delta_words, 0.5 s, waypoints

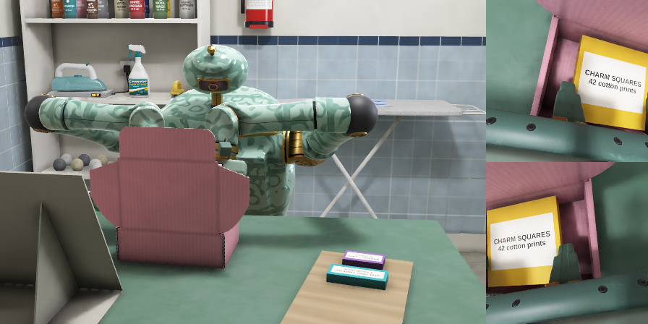R -204 424 1270, 6 92 -39, -99 10 8, 0. L -60 421 1249, -11 92 -38, -99 -6 15, 0. Base. Camera 500, 0 24 97, 100 0 0

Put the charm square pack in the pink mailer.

R right 6 down 50 near 6 tipaway 2 tipright 2 L left 7 down 53 near 3 tipaway 3 tipleft 1 open 1 B500500500
